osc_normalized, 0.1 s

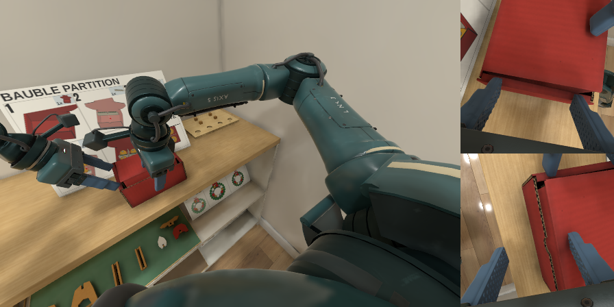R 433 -30 920, 28 20 -94, 94 12 31, 69. L 506 67 906, 6 -54 -84, -99 -11 0, 78. Base. Camera 99 -47 1208, 65 -43 -63, -55 -84 0

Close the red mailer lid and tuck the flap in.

[-0.002, 0.000, -0.036, 0.000, 0.000, 0.000, -0.25, 0.000, 0.000, 0.000, 0.000, 0.000, 0.000, -0.42, 0.000, 0.000, 0.000]
